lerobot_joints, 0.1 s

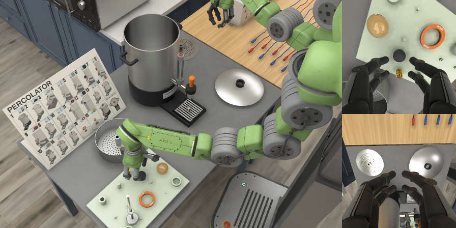R joints 23 -8 87 33 122 146 -66, 494 -368 270, 0 0 -100, -97 26 0, 12, tips 19 -14 146, 18 14 147, -18 14 147, -18 -14 146. L joints 15 5 35 55 38 -116 -56, 520 319 64, 0 0 -100, -19 98 0, 44, tips 19 30 147, 18 -30 146, -18 -30 147, -18 30 147. Torso joints 819. Base. Camera 137 813 1256, 26 -53 -81, -89 -45 1
{"right_j1.pos": 22.6, "right_j2.pos": -8.2, "right_j3.pos": 87.1, "right_j4.pos": 33.1, "right_j5.pos": 121.6, "right_j6.pos": 145.7, "right_j7.pos": -66.1, "right_grip.pos": 9, "right_thumb_x.pos": 18.6, "right_thumb_y.pos": -13.7, "right_thumb_z.pos": 146.2, "right_index_x.pos": 18.4, "right_index_y.pos": 14.1, "right_index_z.pos": 146.7, "right_middle_x.pos": -18.4, "right_middle_y.pos": 13.7, "right_middle_z.pos": 146.6, "right_ring_x.pos": -18.4, "right_ring_y.pos": -14.1, "right_ring_z.pos": 146.3, "left_j1.pos": 15.4, "left_j2.pos": 4.5, "left_j3.pos": 35.0, "left_j4.pos": 54.7, "left_j5.pos": 38.3, "left_j6.pos": -115.6, "left_j7.pos": -56.2, "left_grip.pos": 35, "left_thumb_x.pos": 18.6, "left_thumb_y.pos": 30.0, "left_thumb_z.pos": 146.6, "left_index_x.pos": 18.4, "left_index_y.pos": -30.0, "left_index_z.pos": 146.3, "left_middle_x.pos": -18.4, "left_middle_y.pos": -30.0, "left_middle_z.pos": 146.8, "left_ring_x.pos": -18.4, "left_ring_y.pos": 29.6, "left_ring_z.pos": 146.7, "t1.pos": 819.2, "forward.pos": 0.0, "left.pos": 0.0, "turn_left.pos": 0.0}

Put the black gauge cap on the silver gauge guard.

{"right_j1.pos": 22.6, "right_j2.pos": -8.3, "right_j3.pos": 87.2, "right_j4.pos": 33.0, "right_j5.pos": 121.6, "right_j6.pos": 145.7, "right_j7.pos": -66.2, "right_grip.pos": 9, "right_thumb_x.pos": 18.6, "right_thumb_y.pos": -13.7, "right_thumb_z.pos": 146.2, "right_index_x.pos": 18.4, "right_index_y.pos": 14.1, "right_index_z.pos": 146.7, "right_middle_x.pos": -18.4, "right_middle_y.pos": 13.5, "right_middle_z.pos": 146.6, "right_ring_x.pos": -18.4, "right_ring_y.pos": -14.1, "right_ring_z.pos": 146.2, "left_j1.pos": 15.6, "left_j2.pos": 4.9, "left_j3.pos": 33.8, "left_j4.pos": 54.5, "left_j5.pos": 37.1, "left_j6.pos": -113.7, "left_j7.pos": -57.7, "left_grip.pos": 35, "left_thumb_x.pos": 18.6, "left_thumb_y.pos": 30.0, "left_thumb_z.pos": 146.5, "left_index_x.pos": 18.4, "left_index_y.pos": -30.1, "left_index_z.pos": 146.3, "left_middle_x.pos": -18.4, "left_middle_y.pos": -29.8, "left_middle_z.pos": 146.8, "left_ring_x.pos": -18.4, "left_ring_y.pos": 29.7, "left_ring_z.pos": 146.7, "t1.pos": 819.2, "forward.pos": 0.1, "left.pos": 0.0, "turn_left.pos": 0.0}
